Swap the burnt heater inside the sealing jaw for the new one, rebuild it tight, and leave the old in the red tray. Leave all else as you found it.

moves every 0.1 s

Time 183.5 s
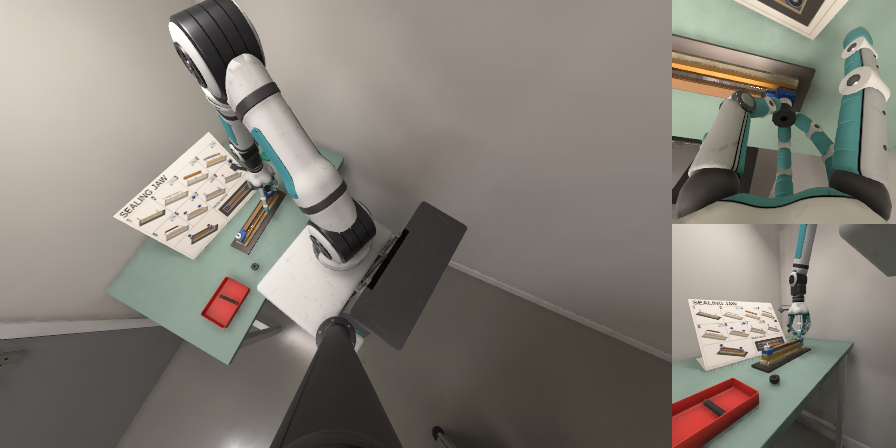C568 R427702375501600500595499530024t500480646i594470644m513516646r489517646l400467640e457548341

R501499500500553501500
R501499500500553500500m493495496
R501499500500553500500
R501499500500539500500
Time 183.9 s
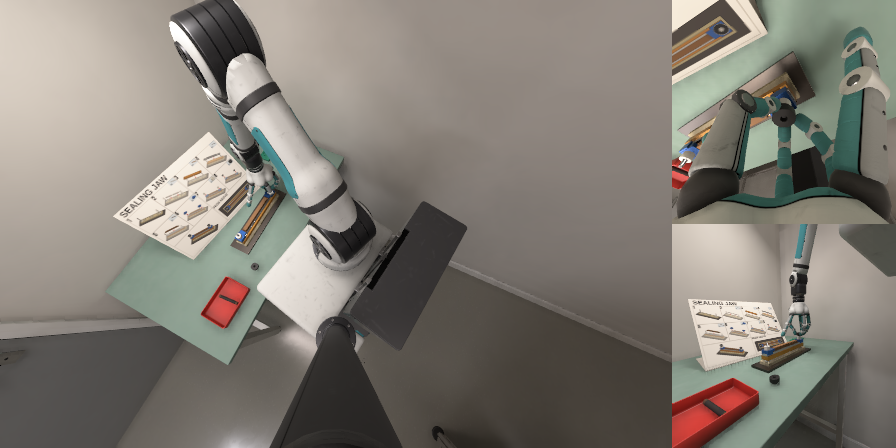C568 R427702375500600500589500454024t500480646i594470644m512516646r489516646l400467640e458548342

R501499500500518500500
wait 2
R501499500500500500500
Rm495495496
Rt500503498m498498498r502497498
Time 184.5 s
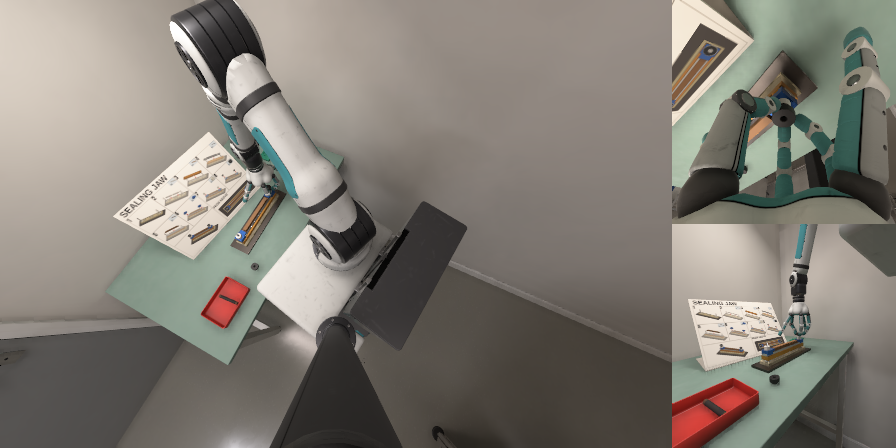C568 R427702375500600500580500441025t500480646i594470644m512517646r489516646l400467640e458548342

Rt500499500m500500501r501500500
R501499499500498500500m500501500r500501500
R501499499500497500500t500499500m500501500r500501500
R501499500500494500500t500499500r499501500
R501499500500489500500t500499500m501501500r499501500
